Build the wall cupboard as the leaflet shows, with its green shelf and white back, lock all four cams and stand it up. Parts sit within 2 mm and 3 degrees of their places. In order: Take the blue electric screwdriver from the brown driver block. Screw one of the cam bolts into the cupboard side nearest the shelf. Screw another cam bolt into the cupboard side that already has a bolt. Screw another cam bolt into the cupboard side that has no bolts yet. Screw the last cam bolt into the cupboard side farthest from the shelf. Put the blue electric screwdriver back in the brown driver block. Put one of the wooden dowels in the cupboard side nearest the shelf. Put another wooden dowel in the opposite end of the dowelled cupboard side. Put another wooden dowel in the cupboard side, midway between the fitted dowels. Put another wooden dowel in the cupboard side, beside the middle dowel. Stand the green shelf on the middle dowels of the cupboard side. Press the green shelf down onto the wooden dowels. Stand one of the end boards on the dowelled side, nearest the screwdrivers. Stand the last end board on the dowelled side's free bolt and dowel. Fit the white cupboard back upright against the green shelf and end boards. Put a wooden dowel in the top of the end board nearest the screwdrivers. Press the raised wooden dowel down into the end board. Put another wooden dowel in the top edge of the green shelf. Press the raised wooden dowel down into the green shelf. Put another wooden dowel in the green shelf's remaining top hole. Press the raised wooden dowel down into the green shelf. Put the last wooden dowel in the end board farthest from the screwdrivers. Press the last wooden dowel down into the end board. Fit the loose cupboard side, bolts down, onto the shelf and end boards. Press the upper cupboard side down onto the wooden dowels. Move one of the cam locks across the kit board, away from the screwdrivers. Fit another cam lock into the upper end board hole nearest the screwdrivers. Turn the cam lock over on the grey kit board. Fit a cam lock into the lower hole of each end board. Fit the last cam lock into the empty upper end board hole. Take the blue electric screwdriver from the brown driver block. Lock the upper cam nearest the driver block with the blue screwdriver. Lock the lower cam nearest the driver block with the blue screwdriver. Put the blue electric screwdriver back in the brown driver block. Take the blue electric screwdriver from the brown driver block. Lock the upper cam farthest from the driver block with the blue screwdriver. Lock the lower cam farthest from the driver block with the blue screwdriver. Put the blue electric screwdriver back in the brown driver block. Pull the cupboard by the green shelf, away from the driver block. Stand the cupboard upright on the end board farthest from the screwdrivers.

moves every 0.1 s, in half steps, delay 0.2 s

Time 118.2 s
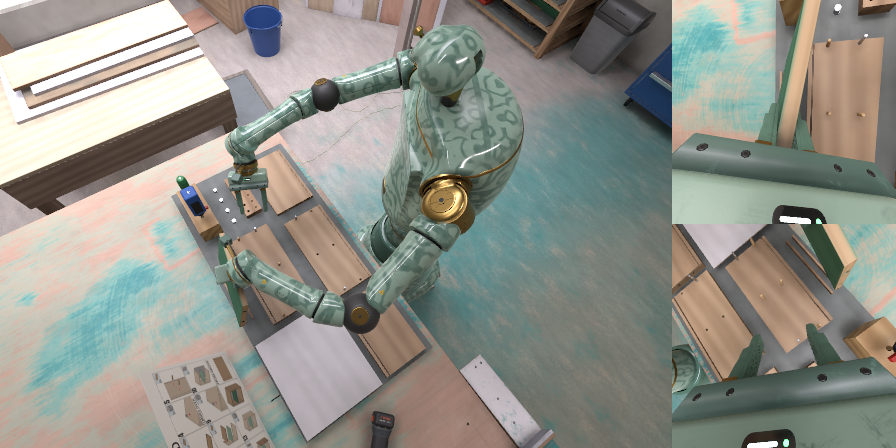C563 R449750382509582443401501486060e503700456 L435754335459588523589533532016e525708294

R502498500 L533490518453530521500
L533490520451528519500
L533490520451528517500
L533488518451528513500
L533488518448526509500
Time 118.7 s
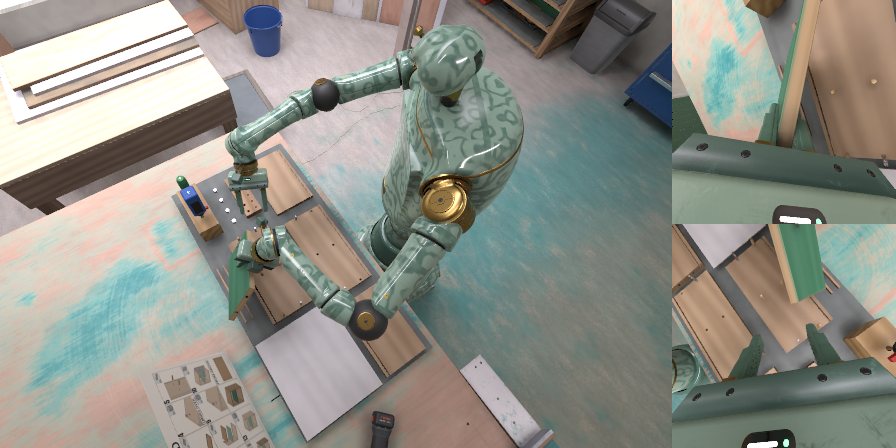C563 R449750382509582443401501486060e503700456 L444752340444583500582556488016e528708291

L533490518446524509500
L533490518446524507500
L533492518446524505500
L533492518446520501500
L533496520446516497500
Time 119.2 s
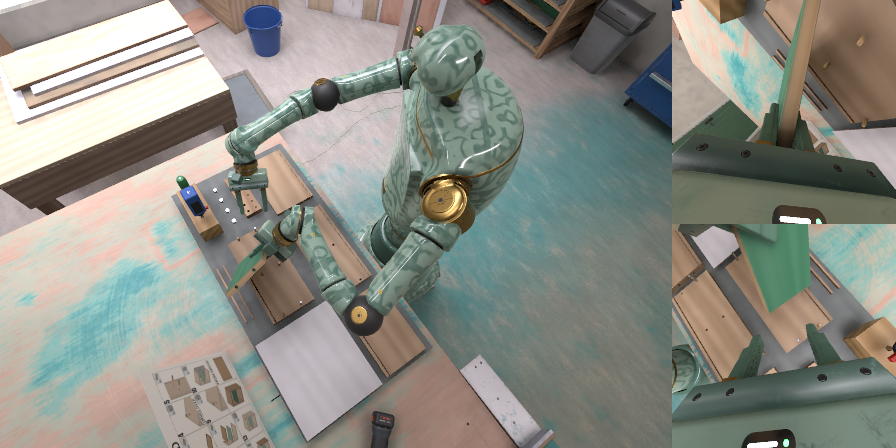C563 R449750382509582443401501486060e503700456 L452749344434571478569547445016e526710294

L533500520444516495500
L531502518448514497500
L525502515460512498500
L519502511472508498500e493514520
L510500505484504499500
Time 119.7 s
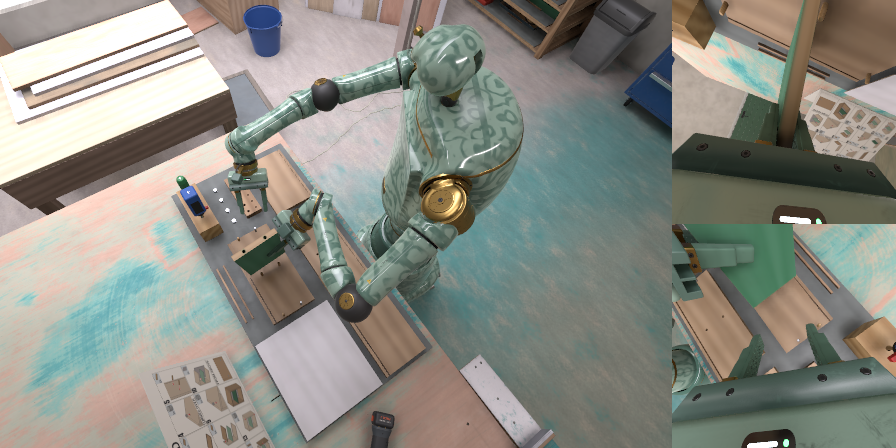C563 R449750382509582443401501486060e503700456 L461749349429556457558512420016e521717303

hold
hold
hold
hold
hold
hold
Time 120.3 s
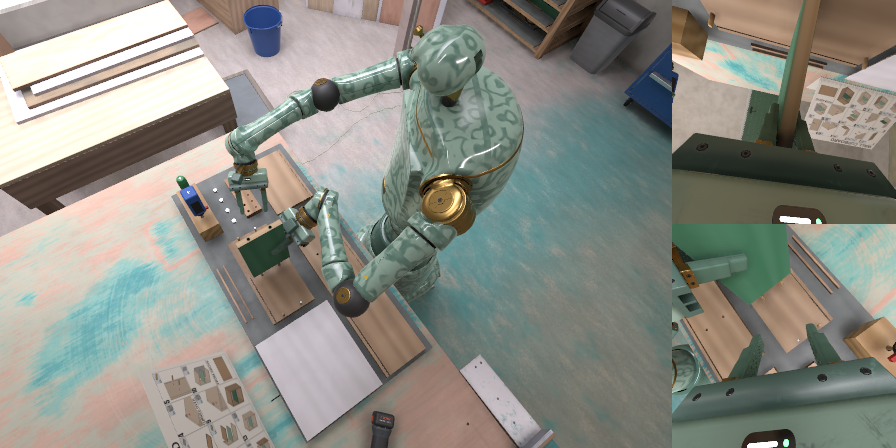C563 R449750382509582443401501486060e503700456 L463749350428550453555501417016e520718306

L498496498
L494492496
L496494496
L500496498
hold
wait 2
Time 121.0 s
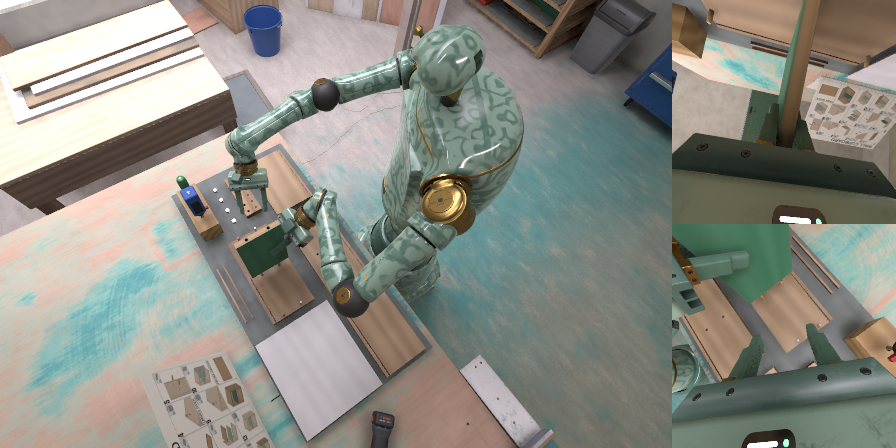C563 R449750382509582443401501486060e503700456 L462749349428550453555501417016e520718306

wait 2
L500500500498500502500
L500506500
L500512500
L502516500
L502514502
L502510502
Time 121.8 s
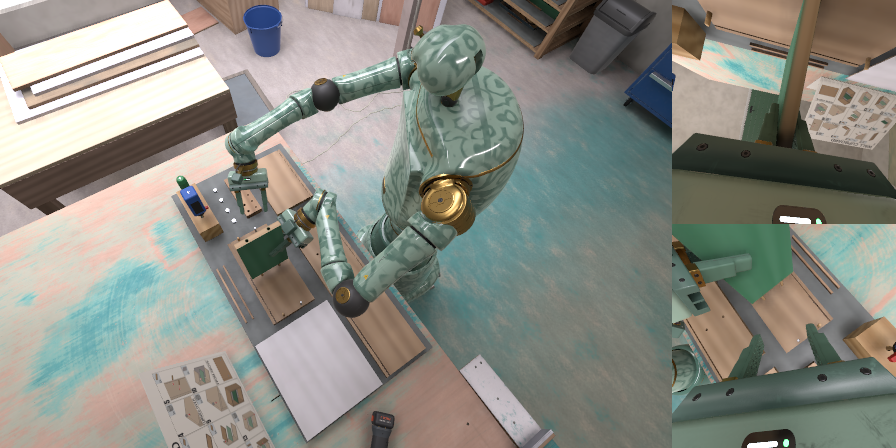C563 R449750382509582443401501486060e503700456 L462751349428550452555501417016e520718306

L502508500
L502508500
L500510500
L500516500
L500516500
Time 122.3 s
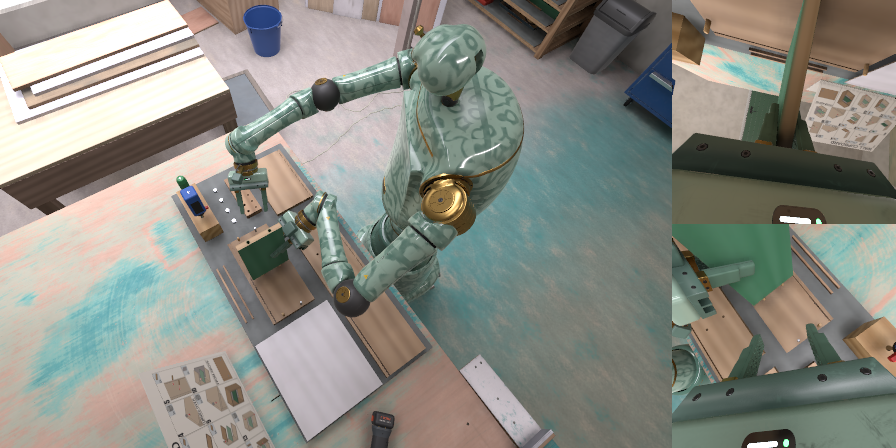C563 R449749382509582443401501486060e503700456 L462754349427550452555501416016e520718306

L500518498
hold
hold
hold
L498508498502500498534
L498502498
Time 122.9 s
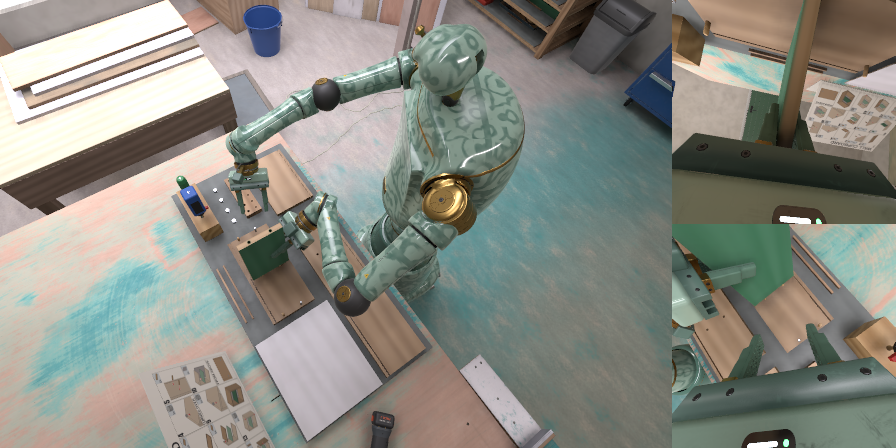C563 R450749382509582443401501486060e503700456 L462754350427549452555501417016e520719307

L498492498
R502498500 L504490502
L512482507
L519468513
L517456513
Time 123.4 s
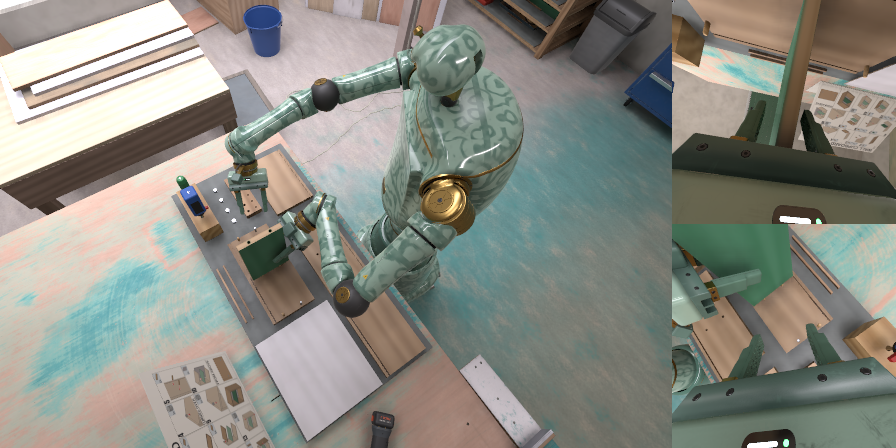C563 R449750382509582443401501486060e503700456 L462754349428550453555501417050e520719306

L515452509
L512450507
L509450515498502502500e524554529
L507434514e556606567
L508408506498498502500e569630616
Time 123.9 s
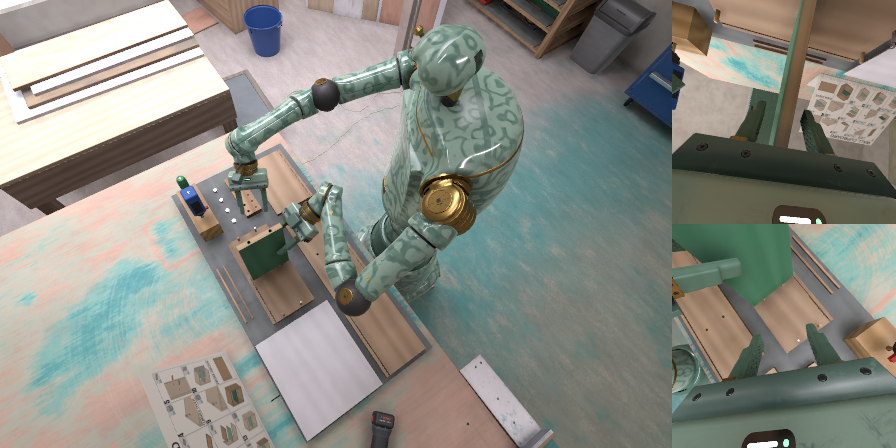C563 R449750382509582443401501486060e503700456 L466744352427550453555501416050e522722308

L510388495e549604649
L510382495498496502500e514556661
L508394500e491516643
L506420502e482494603
L504450502e484488559
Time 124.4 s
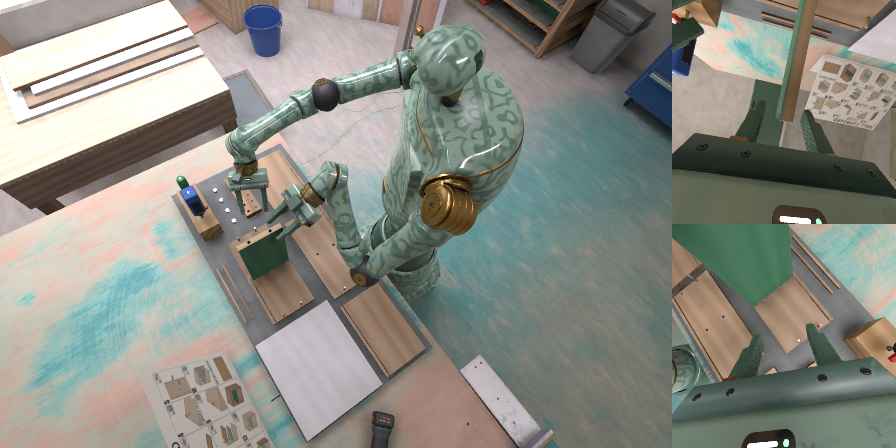C563 R449750382509582443401501486060e503700456 L468720353427550453555501416050e533746337

L502476500e491492525
Le496496504
hold
L502498500500500500500
hold
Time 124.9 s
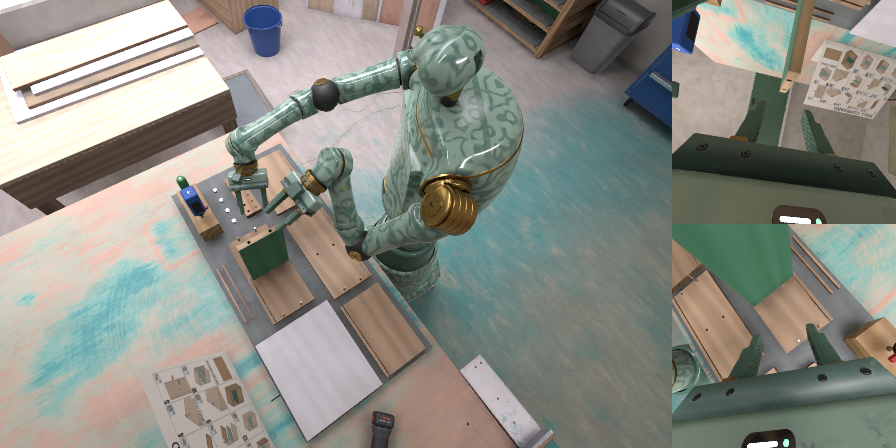C563 R449750382509582443401501486060e503700456 L469709354427550452555501417050e530745353

hold
L491486509507494514500
L481470517514488531500e488490493
L472450528521484549500e486488495
L466434534526484563500e477482485
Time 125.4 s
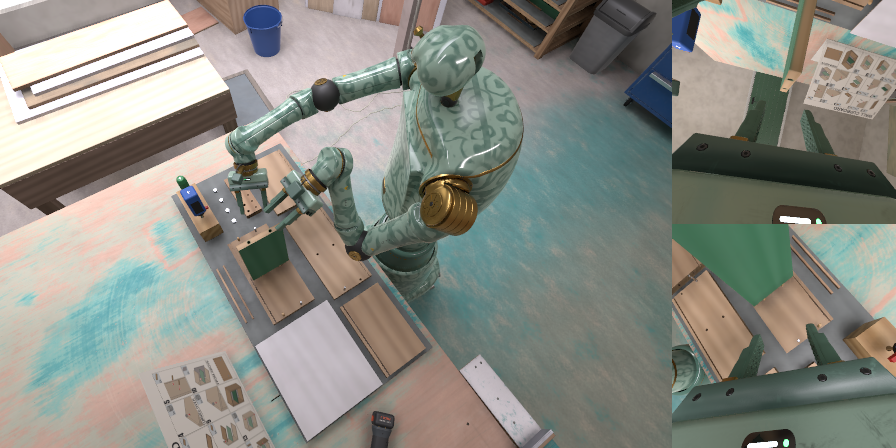C563 R449750382509582443401501486060e503700456 L468708354427549452555501417050e529745352

L464422538526490573500e468474468
L464416540527498577500e463470456
L469412546525508577500e461464450
L473408550521516575500e461458446
L479404555516526573500e460450442
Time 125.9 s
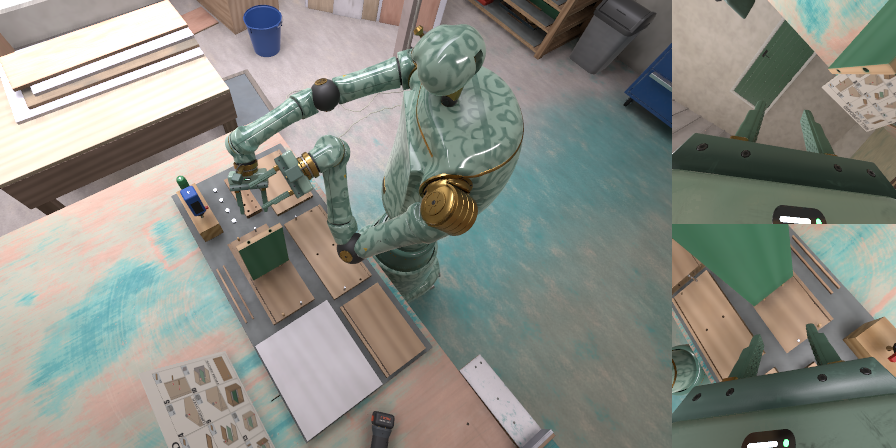C563 R449750382509582443401501486060e503700456 L459690363414514451549552430050e523739348

L484402561510534571500
L488404565504542566500
L494408568498550558500
L498416568489554547500
L500424564482554537500
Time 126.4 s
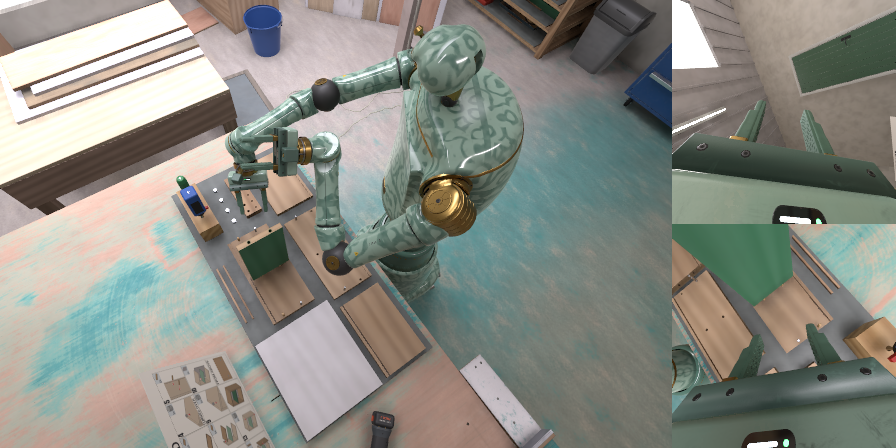C563 R449750382509582443401501486060e503700456 L454666378412462471489575435050e512726334

L501434556478554525500e485414423
L503440548473552516500
L504448532470548506500
L505456518472544498500
L504474506482528495500
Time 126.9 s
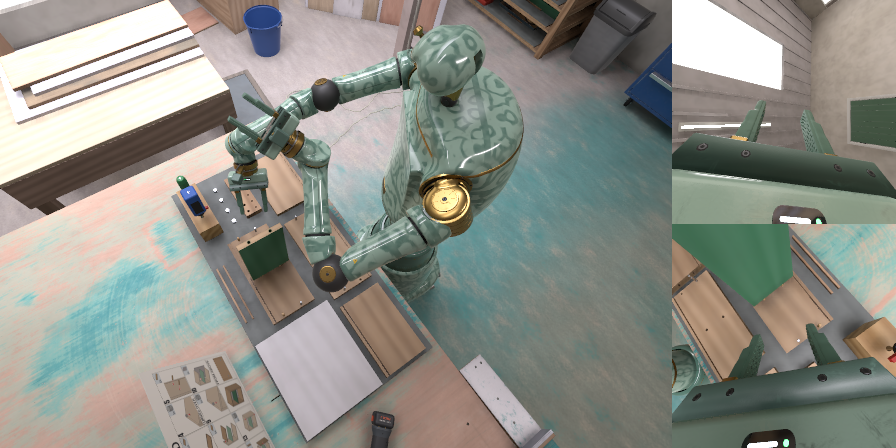C563 R449750382509582443401501486060e503700456 L454646394425436518439556443050e507707317

hold
hold
L500498502498500500500
L502498500
hold
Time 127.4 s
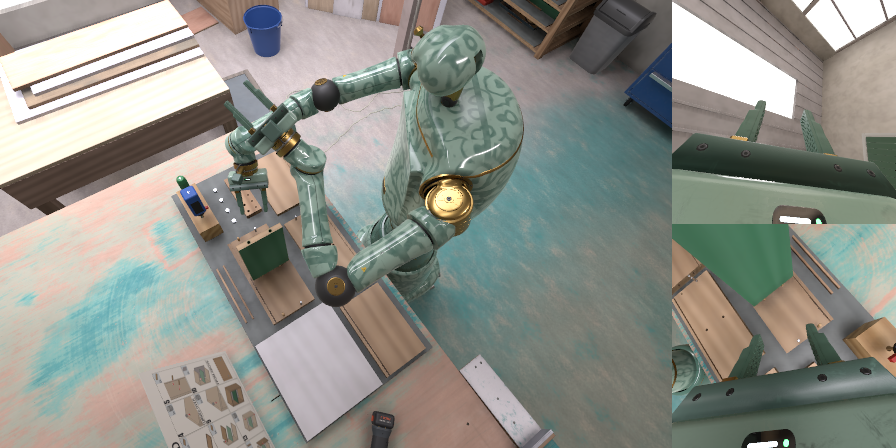C563 R449750382509582443401501486060e503700456 L454641396430441541429549450050e509696307

hold
hold
L507482492491516489500
L515464481485530477500
L526456464490534469500
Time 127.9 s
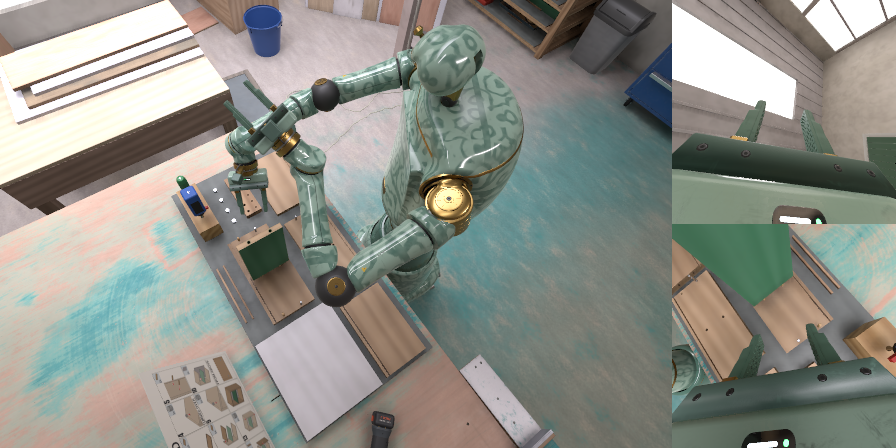C563 R449750382509582443401501486060e503700456 L454641396430442542429549450050e509695307

L534460460500532464500
L535466458508530459500
L533472458515526457460
L529476456523522452460
L524482458529520450460
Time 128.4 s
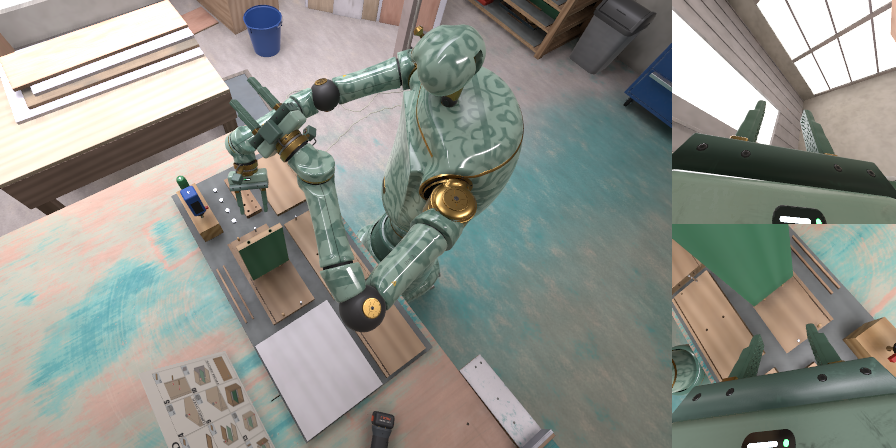C563 R449750382509582443401501486060e503700456 L461631387432464564435569470050e522677290

L516490459537518446480
L510498459540516441500e547480475
L502506460544514439500
L496512460546510439500
L486520463546506437500
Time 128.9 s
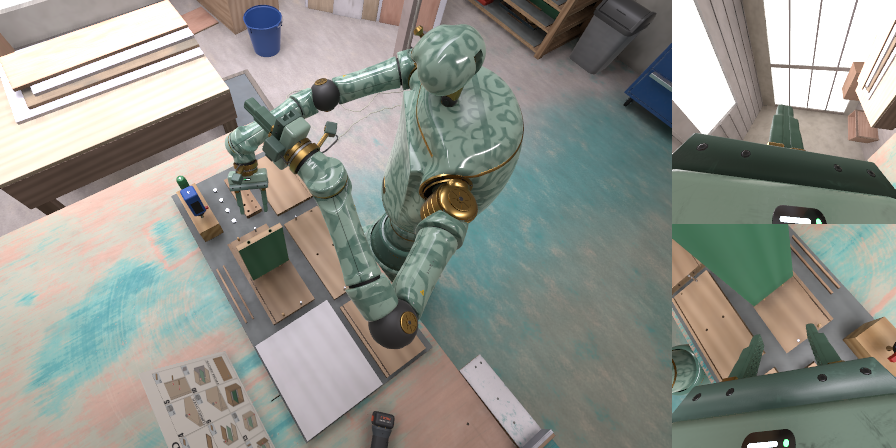C563 R449750382509582443401501486060e503700456 L466628376429477566474596505000e535669281

L482526465546504437500
L478532469546502437500
L476538469546500437500
L476544471544498435500
L474550472544496435500
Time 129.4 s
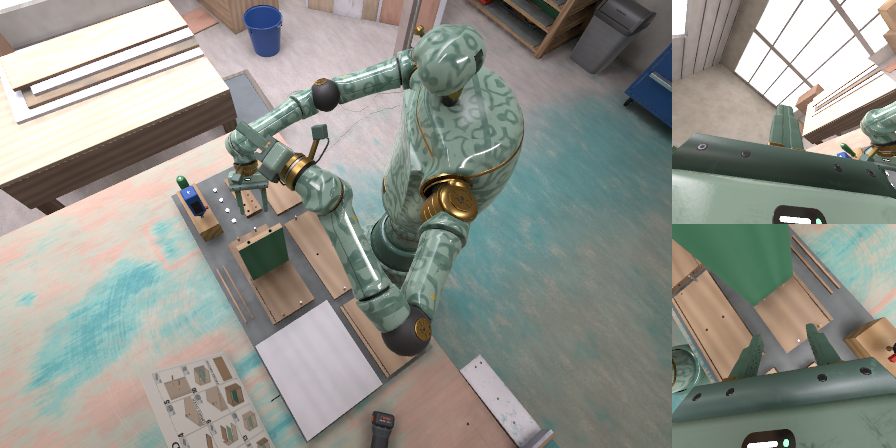C563 R449750382509582443401501486060e503700456 L461634366423492564529584546000e541670278

L474554474544492437500
L474560474544490435500
L478564475542488435500
Re498500500 L478566475542486435500e502498500
L481568477540484435500
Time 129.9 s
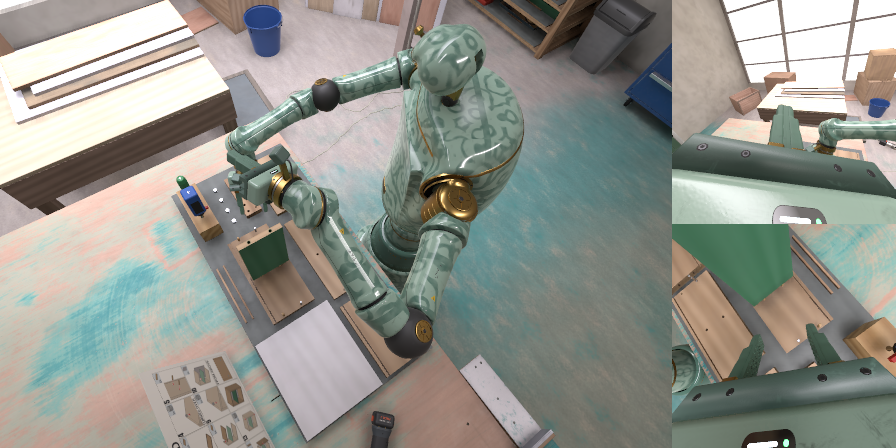C563 R449750382509582443401501486060e503700456 L454649359421513560561530573000e542671277

L485570477540482435500
L489572479540480435500
L491574479538480436500
L495576480538478436500
L499576482536474436500
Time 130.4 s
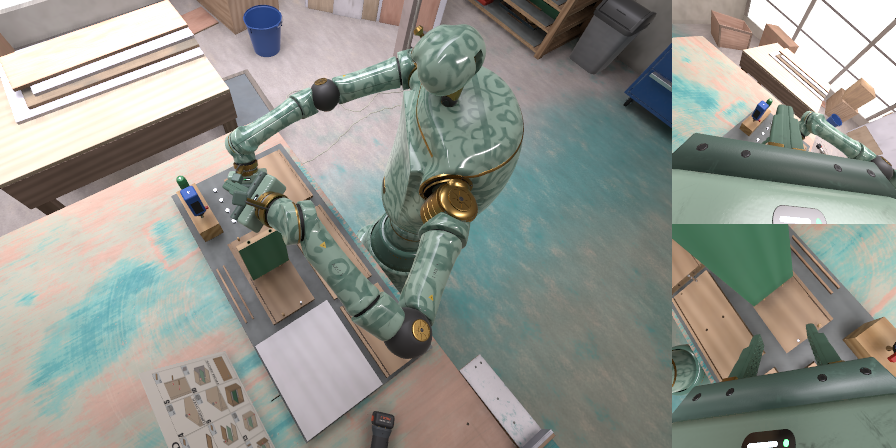C563 R449750382509582443401501486060e503700456 L450667353427536558547466581000e542672277

L503574482534472434500
L505572482532472434500
L509574481532470436500
L511570483530470438500e494498502
L513554487523474449500
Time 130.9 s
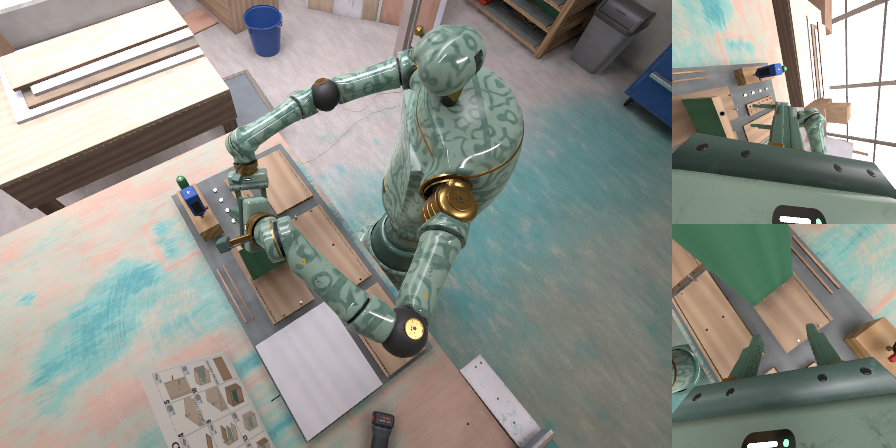C563 R449750382509582443401501486060e503700456 L449687348442557557496427568000e540674278

L511538491516480461500
L508522496509490477500
hold
L500500500500500500500
L502498500
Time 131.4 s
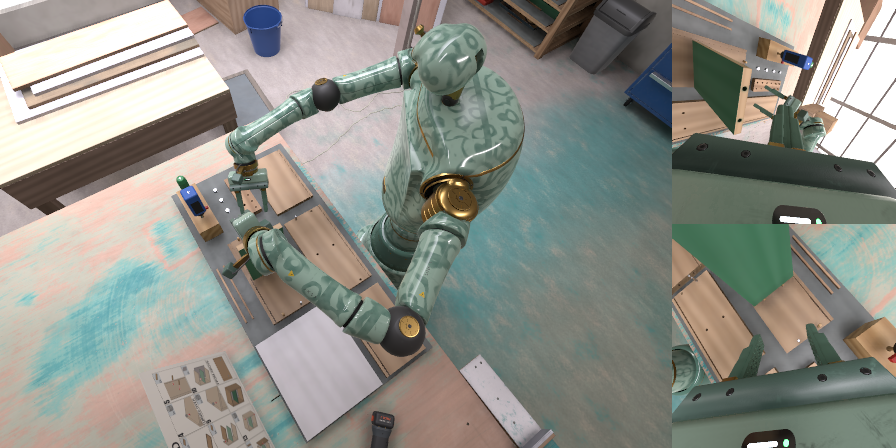C563 R449750382509582443401501486060e503700456 L451699345454567559458425552000e539674278

R502496500 L502498500
R506488492500510492500
R511476481497522484500
R520456467496538472500
R526442458498550460500e492476506
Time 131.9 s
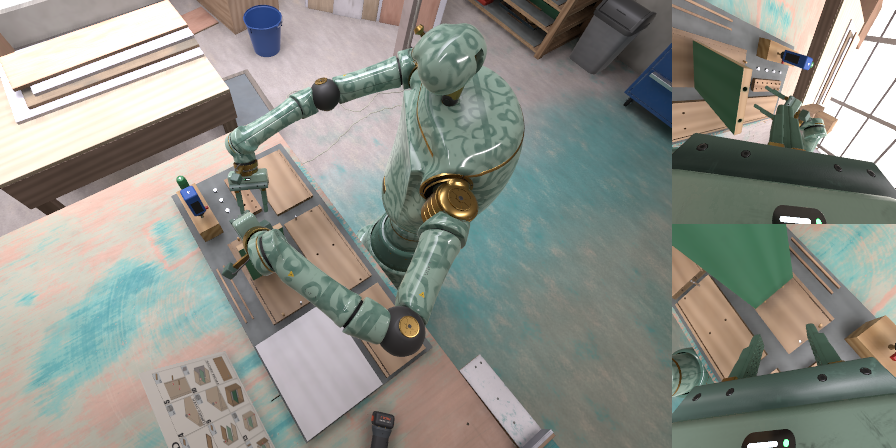C563 R450748380509581442401504491060e503699456 L451699345454567558458425552000e539674278

R529436452497556452500e492468500
R529436450495558450500
R529436448495558450500
R529438448497556450460
R529440446497554448460
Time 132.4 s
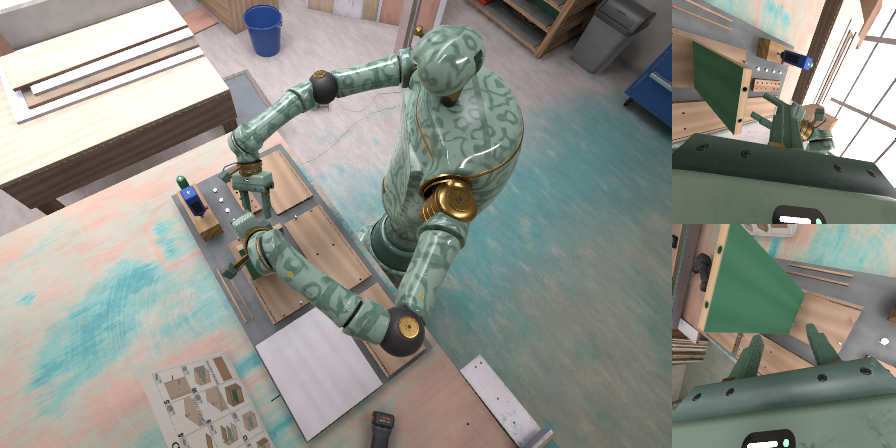C563 R456733369510576435415541534060e501693457 L451698345454567558458425552000e539674278

R529444446497554448460 L502504500
R529446448497552448480 L502528500
R529448450497548450500 L502554500
R522462461498538460500 L502566500
R514476473498526472500 L502564500
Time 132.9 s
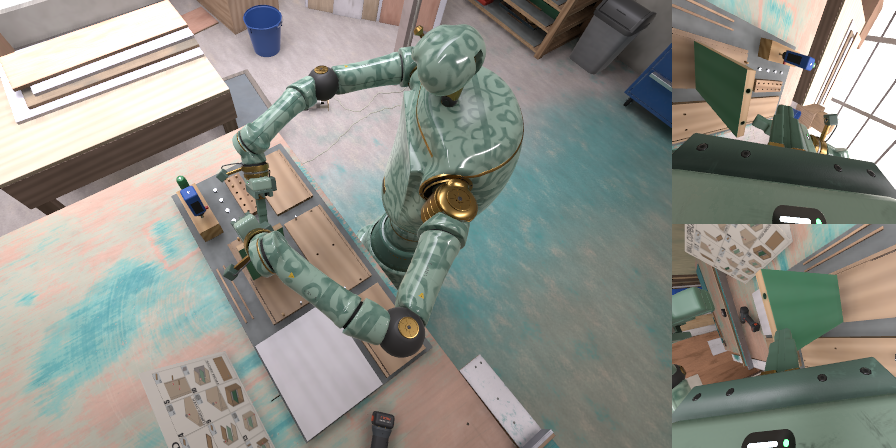C563 R464718355511569429467570563000e501686453 L451702345454567558458425552000e539675278

R509488487499512486500e502488498 L502540500
R504494496
L502500502
R500500500498500500500
R500500502
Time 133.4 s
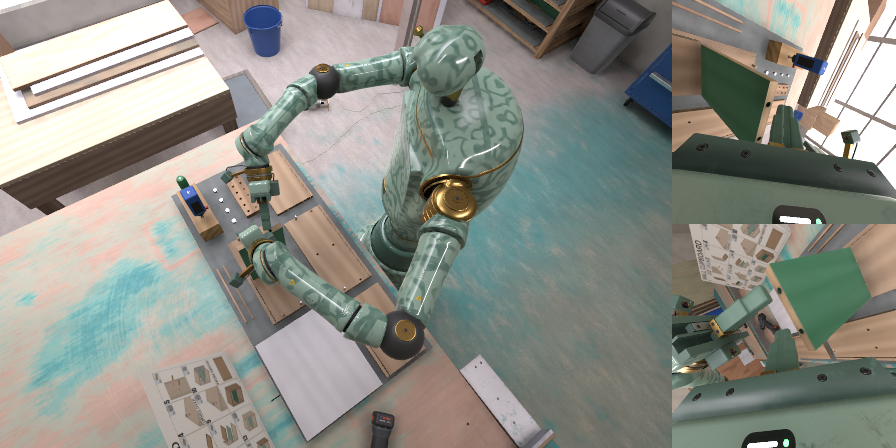C563 R467714350512567427490574566000e502682450 L452713345454567558458425552000e540679277

hold
hold
hold
R502506500 L500504500
R502512500502500500500 L500512500
R502522498 L500522500e500498500
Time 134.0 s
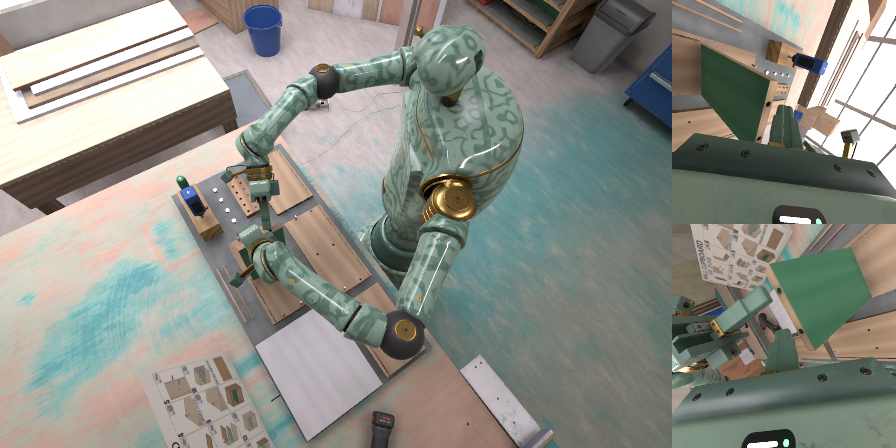C563 R467714350512566426491575566000e501682450 L452713345454567558458425552000e540679277

R502526498 L500526498
R502524500 L500524498
R500520502 L500522500
R502524502 L502526500
R500528500 L500530500
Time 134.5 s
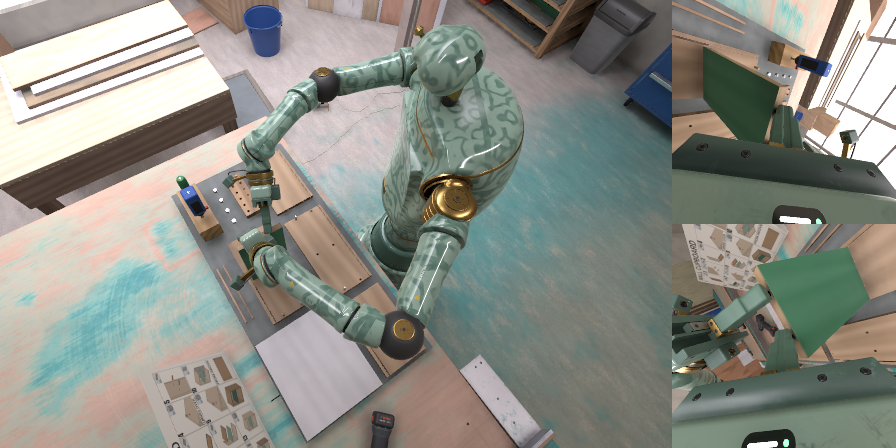C563 R467719349511566426491575566000e502685450 L451718345453566559459425552000e540679278

R498528500 L500530500
R500526500 L500528500
R500524500
hold
hold
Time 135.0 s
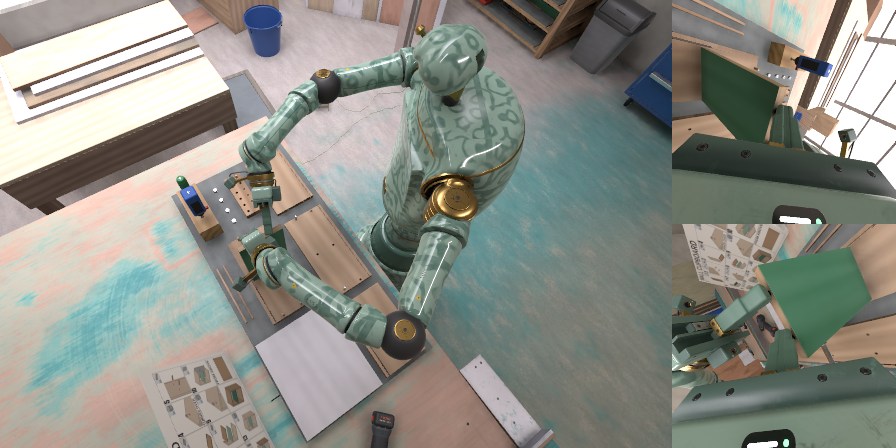C563 R467721350511565425491576565000e502687450 L451720345452565559460424551000e540680277

R500526500506500500500 L500526500
R500530500 L500530500
R498534500 L500534500
R498536498 L500536500
R498536498 L500538498
L500540498
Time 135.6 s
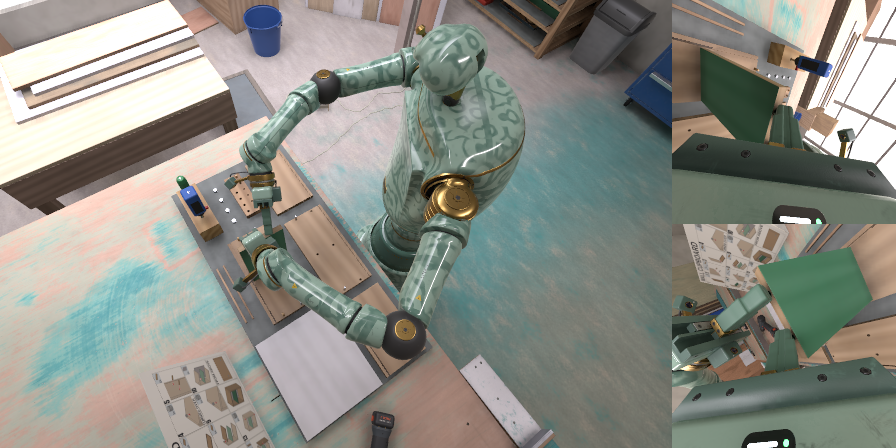C563 R467721350511565424491576564000e502687450 L451720345451564559461424551000e540681277

hold
hold
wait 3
R498534498 L498542498
R498536498 L496546498
R498538498
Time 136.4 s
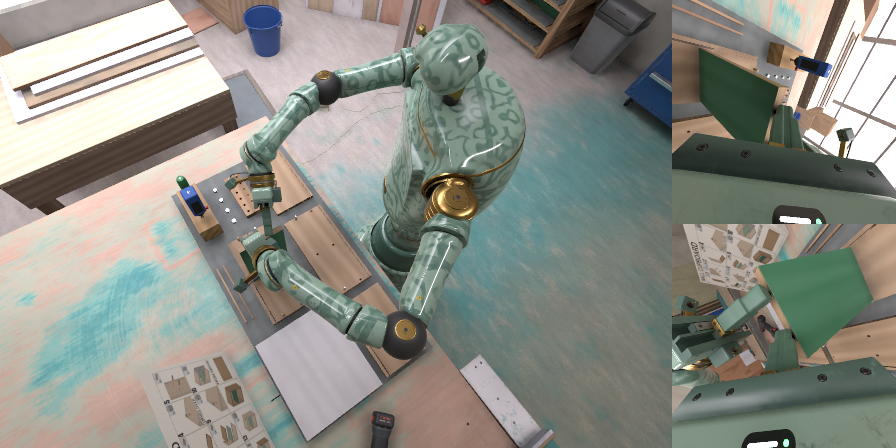C563 R467722349511564424491577564000e502688450 L451721345451564559461423550000e540681277

R498540496 L498544496493502490500
hold
hold
hold
hold
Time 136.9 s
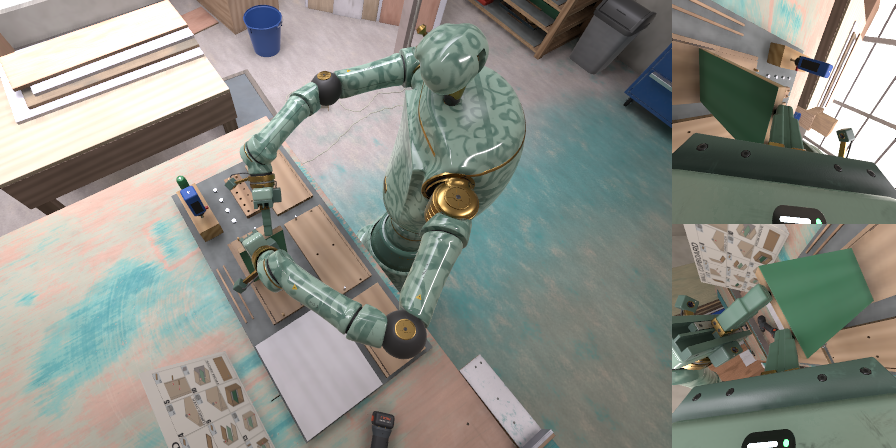C563 R467722349510564424491577563000e502688450 L451721345451564559461423551000e540681277

hold
R496542498 L498546498
R496544496 L496548498
R496544496
hold
L498548498
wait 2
R500536498 L500540498
R500526500 L502530500
R502516500 L504518500
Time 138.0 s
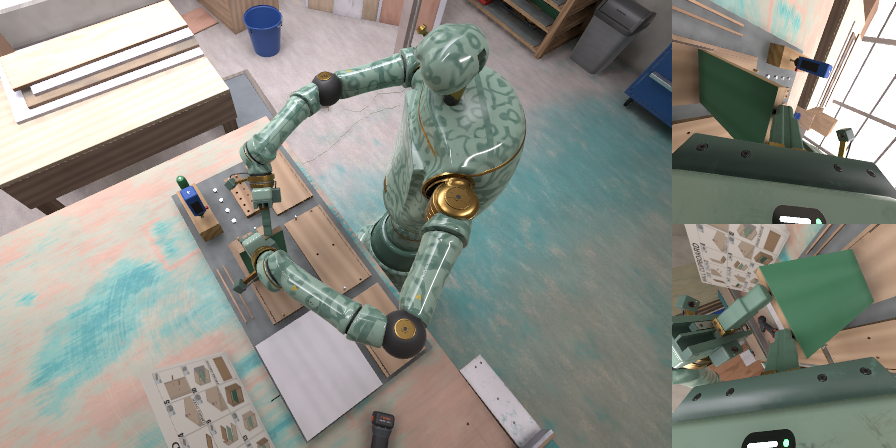C563 R466722349510564424491577563000e502689449 L451721345451564559461423550000e540682278

R504502502 L506504502
R504488502 L506488502
R504472502 L506474502
R504456502 L504456502
R502454502 L502454502
